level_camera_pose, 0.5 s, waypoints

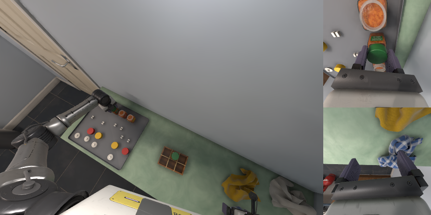R 357 712 -266, 0 100 0, 97 0 -26, 94. L -359 793 307, 0 100 0, 69 0 72, 46. Base. Head 15 69. Camera 883, 0 93 36, 100 0 0
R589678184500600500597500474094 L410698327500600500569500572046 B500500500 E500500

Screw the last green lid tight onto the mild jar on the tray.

R590678183500600500597500474094 L410700327500600499586500552036
